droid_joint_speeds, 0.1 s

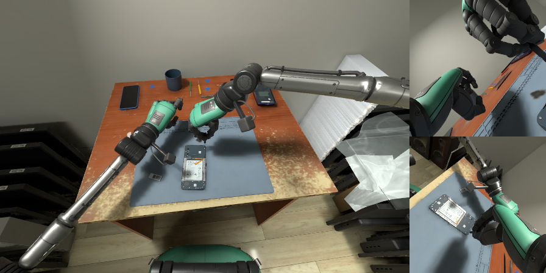R joints 93 37 -98 102 98 -49 -35, 460 0 844, 8 -6 -100, -4 100 -6, 0, tips 13 38 125, 21 48 122, 4 54 123, -9 33 67, -19 34 62. L joints 13 29 -27 104 -3 -8 23, 582 94 824, 73 -26 -63, -52 38 -76, 10, tips 17 -29 107, 18 -65 108, 6 -43 74, -10 -40 66, -21 -40 60. Torso joints 217. Base. Head 0 44. Camera 148 0 1258, 60 0 -80, 0 -100 0

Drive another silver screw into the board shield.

[0.10, 0.05, -0.14, 0.24, -0.61, 0.19, 1.13, 1.00, 0.000, 0.000, 0.000, 0.000, 0.000, 0.000, 0.000, 0.000, 0.000, 0.000, 0.000, 0.000, 0.000, 0.000, 0.000, 0.00, 0.00, 0.00, 0.00, 0.00, 0.00, 0.00, 0.89, 0.000, 0.000, 0.000, 0.000, 0.000, 0.000, 0.000, 0.000, 0.000, 0.000, 0.000, 0.000, 0.000, 0.000, 0.000, 0.000, 0.000, 0.000, 0.00, 0.00, 0.00]
